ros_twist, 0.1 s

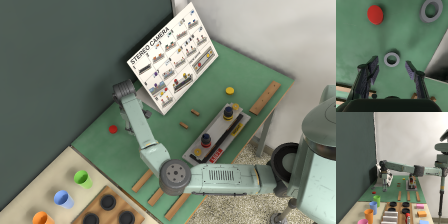R 829 -63 871, 0 0 -100, -2 -100 0, 68. Base. Camera 323 447 2007, 30 -45 -84, -91 -40 -11

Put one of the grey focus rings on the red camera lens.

twist: {linear: {x: -0.002, y: -0.008, z: -0.041}, angular: {x: 0.00, y: 0.00, z: 0.00}}
gripper: {position: 0.068}
cmd_vel: {linear: {x: 0.000, y: 0.000}, angular: {z: 0.00}}
